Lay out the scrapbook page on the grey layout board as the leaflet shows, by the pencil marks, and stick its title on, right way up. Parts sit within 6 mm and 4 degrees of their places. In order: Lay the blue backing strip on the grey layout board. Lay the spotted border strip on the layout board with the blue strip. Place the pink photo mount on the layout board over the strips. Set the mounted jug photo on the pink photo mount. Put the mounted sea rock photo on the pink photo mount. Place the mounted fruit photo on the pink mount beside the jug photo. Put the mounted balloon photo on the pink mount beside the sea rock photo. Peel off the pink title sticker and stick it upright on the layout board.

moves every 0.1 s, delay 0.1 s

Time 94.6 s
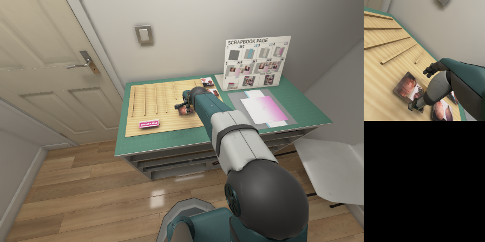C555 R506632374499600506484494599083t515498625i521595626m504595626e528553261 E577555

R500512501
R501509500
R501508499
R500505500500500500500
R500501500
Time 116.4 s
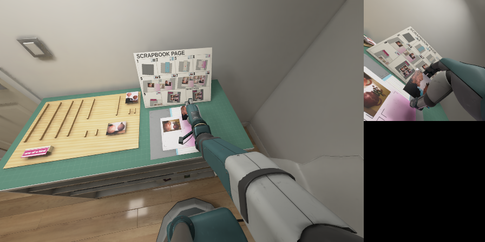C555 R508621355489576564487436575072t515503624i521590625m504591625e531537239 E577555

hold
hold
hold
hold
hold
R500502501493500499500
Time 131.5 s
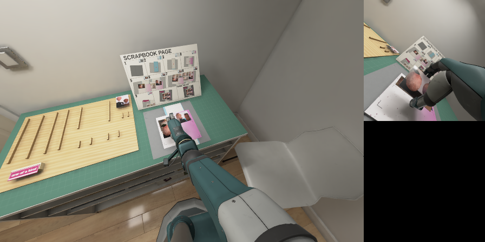C555 R487623332483586548471449581072t515503624i521589625m504590625e529531224 E577555

R498505502483500494500
R498506502483500494500
R499508502483500494500
R499509502484500494500
R498513502484500494500
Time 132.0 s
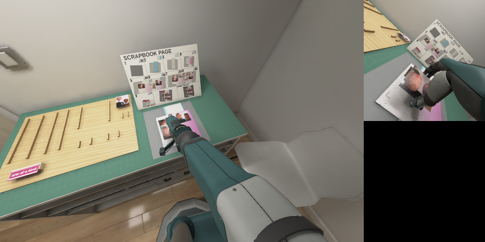C555 R487627332493598519467480592072t515503624i521589625m504590625e528533227 E577555

R498515502485500494500
R499517501489500496500
R500516501494500498500
R500513500
R500509500
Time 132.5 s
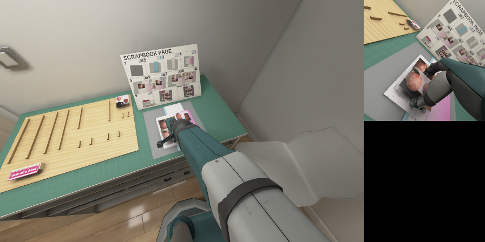C555 R486636332499600502466498594072t515503624i521589625m504590625e525536235 E577555

R500505500500500500500
hold
R500500500
hold
Rt500502500i500499500
Rt500501500
Rt500499500i500501500m500501500
Rt500497500i500503500m500504500
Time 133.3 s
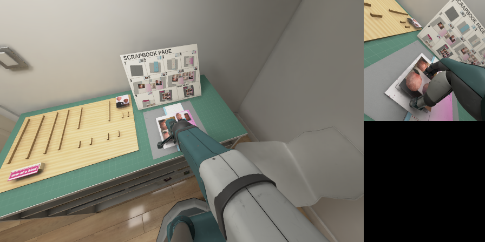C555 R486637332499600502466498594072t515502624i521589625m504590625e525536236 E577555

Rt500495500i500505500m500506500
Rt500495500i500507500
Rt500497500i500504500
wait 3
R500499500
R500495500
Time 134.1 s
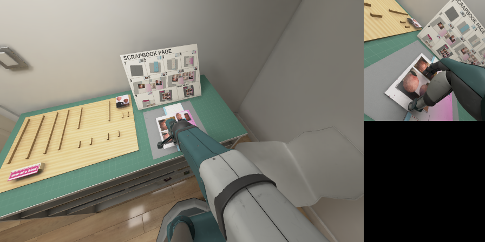C555 R486637332499600502466498594084t515497624i521596625m504596625e525536236 E577555

R500491500
R499483502502500501500
R498475506506500502500
R496473510511500504500
R494477515515500505500
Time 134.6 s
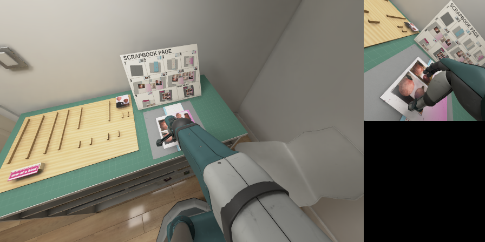C555 R486628334497600508466492594084t515497624i521596625m504596625e527534231 E577555

R492483518517500506500
R492488518517500506500
R492492517517500506500
R492494518518500507500
R492495518518500507500
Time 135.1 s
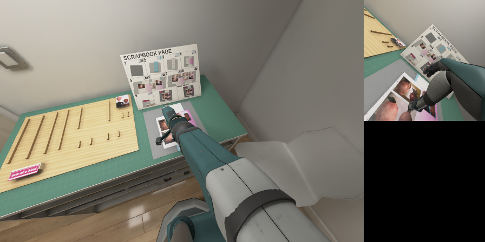C555 R481621344486592537469460586084t515497624i521596625m504596625e526535233 E577555

R492497518518500506500
R493498517517500506500
R494499515515500506500
R496500509509500503500
R498500503503500501500
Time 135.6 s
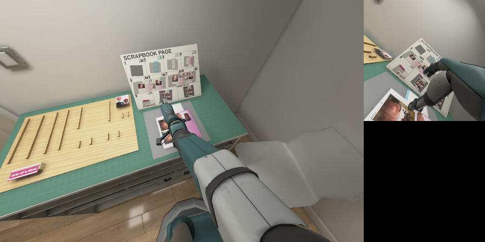C555 R477619354477575562474434571084t515497624i521596625m504596625e523539241 E577555

hold
hold
B499500499
B491500491
B476501476
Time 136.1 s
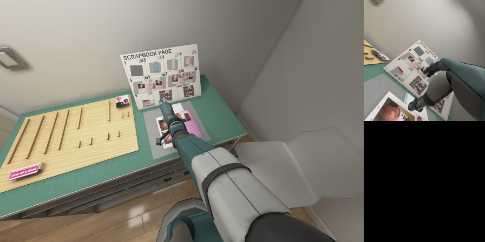C555 R477618354477574563474433570084t515497624i521596625m504596625e522539241 E577555

R500500500 B461501460
B451502452
B449502449
B454502453
B466501465
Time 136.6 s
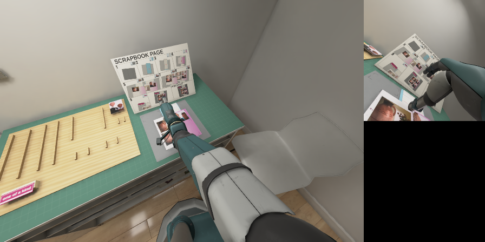C555 R477618354477574563474433570084t515497624i521596625m504596625e522539241 E577555

B482501482
R500500500 B489500501
B481500518
B466499532
R496500498 B454498543
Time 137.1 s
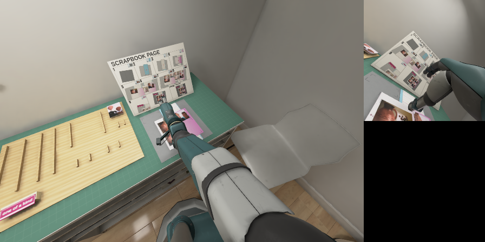C555 R476619354476574562474433570084t515497624i521596625m504596625e519539241 E577555

R499500499 B449498547
B451498543
B461499535
B477499521
hold
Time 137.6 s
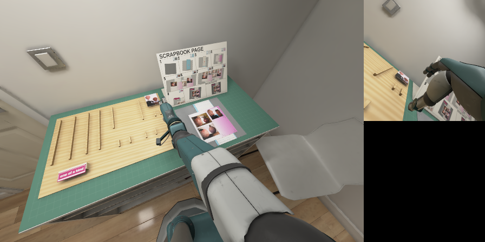C555 R477619354477575563474433570084t515497624i521596625m504596625e523539241 E577555

R503499500
hold
hold
hold
hold
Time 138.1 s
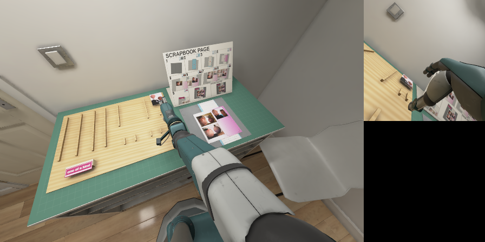C555 R477618354477574563474433570084t515497624i521596625m504596625e523539241 E577555

R496500506501498493500t500511500i500489500m500489500
R492501512501496486500t500513500i500488500m500488500
R491502514501495483500t500512500i500488500m500488500
R491502514501495482500t500511500i500490500m500490500
R490501514501494482500t500509500i500494500m500497500
